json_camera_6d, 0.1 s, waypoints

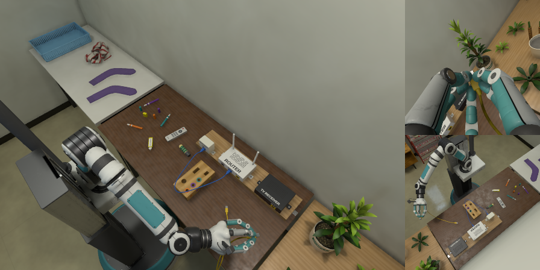R 163 345 828, 95 6 30, -27 62 74, 17, tips 0 -14 147, 13 -5 146, 12 13 148, -12 13 148, -14 -5 146. Base. Camera 2049, -5 -60 -80
{"arm": {"position": [0.163, 0.345, 0.828], "rotation": [0.138, 0.781, -0.609, -0.270, 0.622, 0.735], "gripper": 0.017, "thumb": [0.000, -0.014, 0.147], "index": [0.013, -0.005, 0.146], "middle": [0.012, 0.013, 0.148], "ring": [-0.012, 0.013, 0.148], "little": [-0.014, -0.005, 0.146]}, "base": [0.000, 0.000, 0.000]}

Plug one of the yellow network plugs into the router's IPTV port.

{"arm": {"position": [0.153, 0.340, 0.863], "rotation": [0.122, 0.783, -0.610, -0.239, 0.619, 0.748], "gripper": 0.019, "thumb": [0.000, -0.014, 0.146], "index": [0.013, -0.004, 0.146], "middle": [-0.018, 0.008, 0.133], "ring": [0.018, 0.008, 0.134], "little": [-0.014, -0.005, 0.146]}, "base": [0.000, 0.000, 0.000]}
